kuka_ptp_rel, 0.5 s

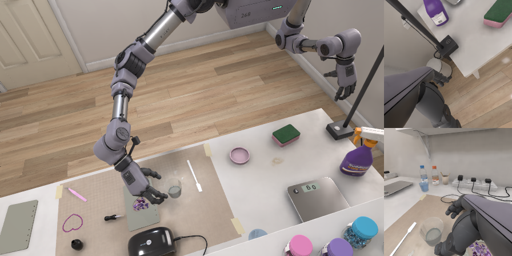R joints 1 57 76 101 -56 -16, 458 -520 76, 0 57 -82, 100 0 0, 68, tips 15 7 126, 24 90 126, 5 91 125, -11 40 65, -27 38 59. L joints -22 0 140 -7 -108 -2, 227 296 78, -46 9 -89, -89 -8 45, 96, tips 15 12 123, 26 -105 124, 5 -106 125, -16 -106 122, -40 -102 103. Torso joints 522. Base. Camera 940 -462 886, -65 11 -75, 27 96 -9

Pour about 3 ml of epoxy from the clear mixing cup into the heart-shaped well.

R: PTP_REL {A1 -1.52, A2 -4.52, A3 3.32, A4 -5.73, A5 2.47, A6 2.60}
R: GRIP(76.3)
R: SET_thumb({thumb_x 0.0, thumb_y -7.4, thumb_z -1.1})
R: SET_index({index_x -0.1, index_y 2.8, index_z 0.1})
R: SET_middle({middle_x 0.0, middle_y 1.8, middle_z 0.0})
R: SET_little({little_x -0.1, little_y 0.2, little_z 0.9})
L: PTP_REL {A1 0.04, A2 -0.20, A3 -0.04, A4 -0.15, A5 0.03, A6 -0.15}
